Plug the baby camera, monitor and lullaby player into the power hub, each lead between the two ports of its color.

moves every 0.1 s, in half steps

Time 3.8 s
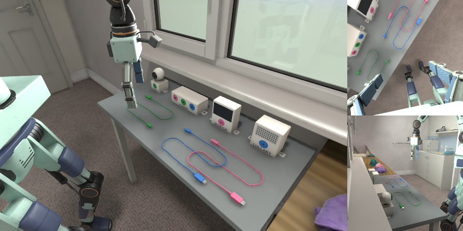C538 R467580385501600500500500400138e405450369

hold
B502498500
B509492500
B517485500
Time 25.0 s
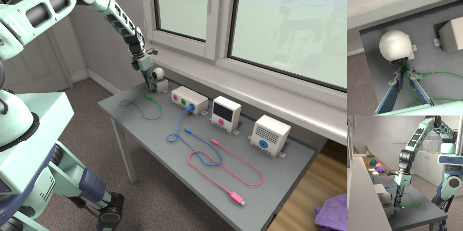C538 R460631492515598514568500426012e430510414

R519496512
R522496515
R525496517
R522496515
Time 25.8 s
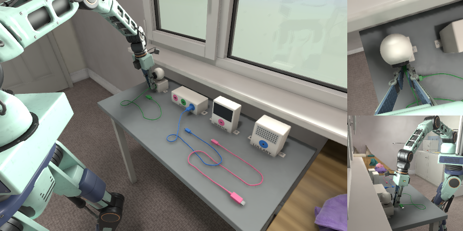C538 R461630493514598513568500427012e431512414

R497500497
R497500497
hold
hold
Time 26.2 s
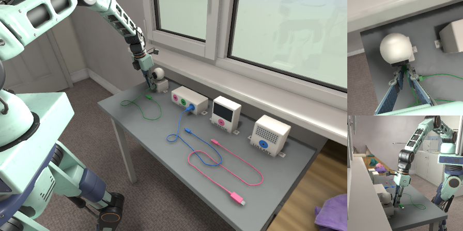C538 R461631493515598515568501426012e430510414

R500500498500500500524
R502500500
hold
hold
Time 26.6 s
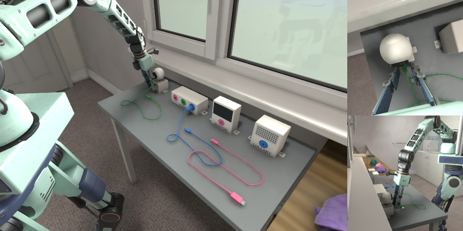C538 R461631493515598515568501427036e431510414

hold
hold
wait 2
R497494497
R493490496
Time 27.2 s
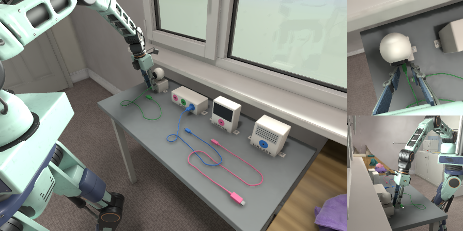C538 R461630492515598515568501427036e430510414

R492486494500496500500
R492486492498492500500
R492486492500482500500
R492486494500470500500
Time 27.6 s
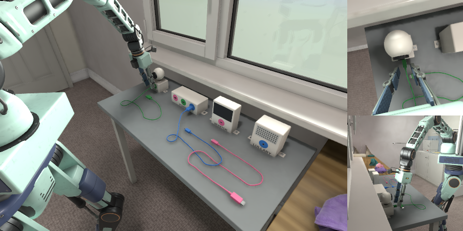C538 R459627491514598516573501432036e431505412

R492486492500464500500
R492486492500462500500
R491486490500462500500
R493488487500462500500
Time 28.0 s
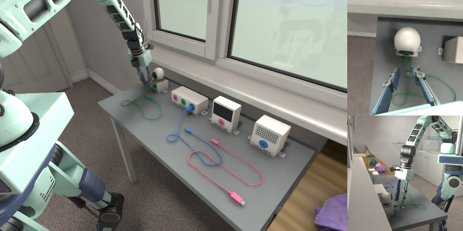C538 R457624489510598519589500454036e435500409

R493488487500460500500
R495490487498460500500
R497490486498462500500
R500494484500462502500
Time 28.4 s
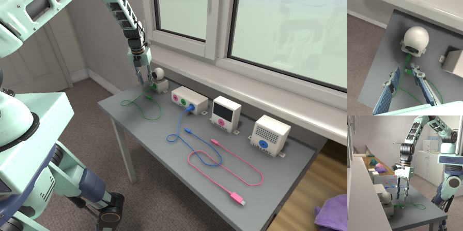C538 R456622486504598521599499483036e442497404

R500498484500462502500
R504502483500462500500
R505508485500462500500
R507510484500462500500
